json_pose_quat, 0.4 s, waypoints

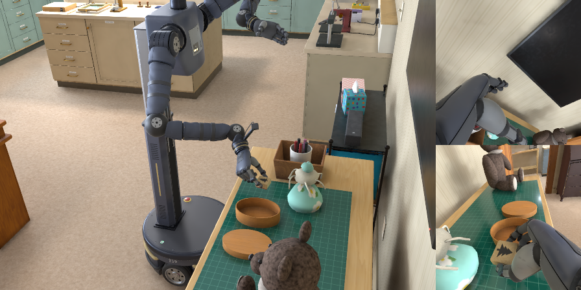R 523 -456 946, 71 -10 -70, -13 -99 1, 28, tips 15 16 125, 15 74 126, 6 44 66, -9 40 59, -21 40 54. L 473 -62 1388, 28 -95 -13, -95 -30 10, 96, tips 15 12 123, 21 -106 124, 4 -106 125, -13 -107 122, -28 -104 102. Camera 810 -1808 1909, -28 82 -50, 95 30 -4
{"right": {"position": [0.523, -0.456, 0.946], "rotation": [0.030, 0.919, -0.057, 0.388], "gripper": 0.028, "thumb": [0.015, 0.016, 0.125], "index": [0.015, 0.074, 0.126], "middle": [0.006, 0.044, 0.066], "ring": [-0.009, 0.040, 0.059], "little": [-0.021, 0.040, 0.054]}, "left": {"position": [0.473, -0.062, 1.388], "rotation": [0.422, 0.625, -0.417, 0.507], "gripper": 0.096, "thumb": [0.015, 0.012, 0.123], "index": [0.021, -0.106, 0.124], "middle": [0.004, -0.106, 0.125], "ring": [-0.013, -0.107, 0.122], "little": [-0.028, -0.104, 0.102]}}

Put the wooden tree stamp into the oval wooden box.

{"right": {"position": [0.525, -0.486, 0.965], "rotation": [-0.046, 0.916, 0.150, 0.369], "gripper": 0.013, "thumb": [0.016, 0.028, 0.123], "index": [0.016, 0.063, 0.124], "middle": [0.006, 0.045, 0.063], "ring": [-0.010, 0.044, 0.055], "little": [-0.021, 0.042, 0.051]}}
